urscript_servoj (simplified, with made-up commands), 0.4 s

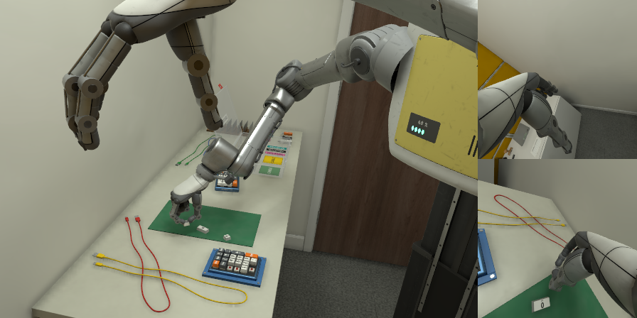R joints -19 70 -31 104 8 -25 66, 396 -543 54, -2 -1 -100, 100 -9 -2, 1, tips 18 39 122, 19 64 124, 7 48 68, -11 47 60. L joints 90 42 -59 106 64 -97 78, 674 35 576, 0 0 -100, -100 0 0, 104, tips 9 10 133, 25 -112 135, 6 -113 135, -11 -113 131. Torso joints 882. Base. Camera 784 388 697, -47 -79 -39, -87 48 7
right: servoj([-0.3265, 1.2269, -0.5443, 1.8100, 0.1336, -0.4392, 1.1596])
right: rq_move(252)
right: set_thumb([0.018, 0.039, 0.122])
right: set_index([0.019, 0.064, 0.124])
right: set_middle([0.007, 0.048, 0.068])
right: set_ring([-0.011, 0.047, 0.060])
left: servoj([1.5669, 0.7291, -1.0269, 1.8563, 1.1162, -1.6941, 1.3666])
left: rq_move(0)
left: set_thumb([0.009, 0.010, 0.133])
left: set_index([0.025, -0.112, 0.135])
left: set_middle([0.006, -0.113, 0.135])
left: set_ring([-0.011, -0.113, 0.131])
set_torso([0.882])
set_base([0.000, 0.000, 0.0000])

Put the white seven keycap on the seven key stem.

right: servoj([-0.1089, 1.4069, -0.9097, 1.7829, 0.1850, -0.0584, 0.8762])
right: rq_move(255)
right: set_thumb([0.018, 0.046, 0.119])
right: set_index([0.020, 0.057, 0.121])
left: servoj([1.5674, 0.7294, -1.0263, 1.8555, 1.1172, -1.6942, 1.3657])
set_base([0.000, 0.000, -0.0004])
